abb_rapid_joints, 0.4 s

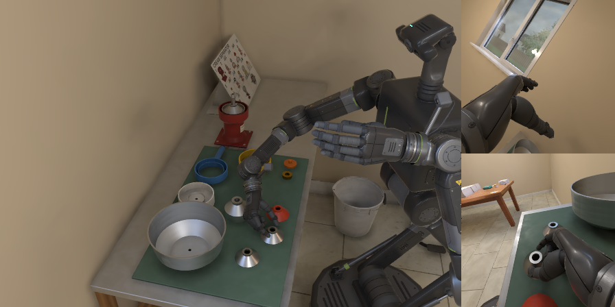R joints 58 23 -72 69 113 -51 -11, 469 42 39, -54 49 -68, 68 74 0, 27, tips 15 18 125, 15 76 126, 6 44 74, -10 40 66, -21 39 59. L joints 51 63 12 126 64 -65 95, 416 310 600, 66 -75 -10, -72 -59 -36, 96, tips 15 12 123, 21 -106 124, 4 -106 125, -13 -107 122, -28 -104 102. Torso joints 300. Base. Camera 718 999 1064, -10 -80 -59, -99 15 -3
T_ROB_R: MoveAbsJ [58.2,22.6,-71.8,68.9,112.9,-51.2,-10.7], vmax, fine, tool0;
T_ROB_R: g_MoveTo 26.9;
T_ROB_R: Set_thumb [15.0,17.7,124.8];
T_ROB_R: Set_index [15.1,75.7,125.8];
T_ROB_R: Set_middle [6.1,43.5,74.0];
T_ROB_R: Set_ring [-9.5,39.9,66.0];
T_ROB_R: Set_little [-21.3,38.7,59.4];
T_ROB_L: MoveAbsJ [51.3,63.5,11.8,126.0,64.3,-64.7,94.6], vmax, fine, tool0;
T_ROB_L: g_MoveTo 96.0;
T_ROB_L: Set_thumb [15.0,12.0,123.1];
T_ROB_L: Set_index [21.1,-105.6,124.2];
T_ROB_L: Set_middle [4.0,-106.2,125.3];
T_ROB_L: Set_ring [-12.6,-106.9,121.5];
T_ROB_L: Set_little [-28.1,-104.4,102.2];
Set_torso [300.0];
Set_base [0.0,0.0,0.0];

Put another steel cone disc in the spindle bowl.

T_ROB_R: MoveAbsJ [58.0,22.6,-71.8,68.9,112.8,-51.1,-10.8], vmax, fine, tool0;
T_ROB_R: g_MoveTo 19.3;
T_ROB_R: Set_thumb [15.0,23.7,124.8];
T_ROB_R: Set_index [15.1,68.7,125.8];
T_ROB_R: Set_middle [5.8,43.7,73.3];
T_ROB_R: Set_ring [-9.5,39.9,66.2];
T_ROB_R: Set_little [-21.2,38.8,59.5];
Set_base [-0.1,0.1,0.0];
